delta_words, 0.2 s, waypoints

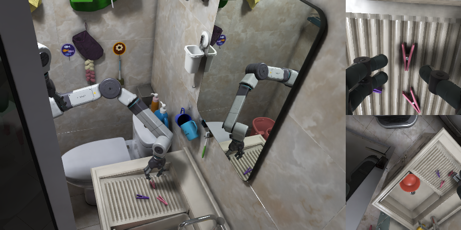R -353 695 741, 0 100 0, 42 0 91, 126, tips 0 -75 146, 12 74 147, -12 74 147. L 45 1278 960, -9 100 -3, 93 10 34, 37, tips 0 28 145, 12 -26 147, -12 -26 147. Camera 1348, 8 65 75, 99 -12 0

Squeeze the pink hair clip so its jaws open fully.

R right 0 L right 2 down 17 away 3 tipaway 1 close 6t500498500i500502500m500502500
